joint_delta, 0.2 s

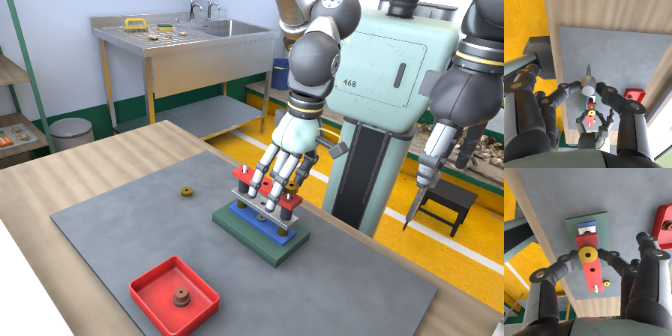R joints 135 1 -128 93 -51 43 -166, 524 6 175, 0 -1 -100, 98 -20 0, 24, tips 0 -22 145, 23 78 145, 0 20 147, -23 78 145. L joints 148 28 -131 99 -75 47 -39, 518 214 296, 1 -1 -100, 99 -13 1, 20, tips 0 20 144, 23 -78 145, 0 -18 146, -23 -78 145. Torso joints 673. Base. Camera 998 221 532, -71 -46 -54, -59 81 8

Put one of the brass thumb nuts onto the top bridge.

R497500500502501496502485t500509497i500500500m500487496r500501500 L500500500500500500500485t500487495i500499500m500518493r500499500 B500500500
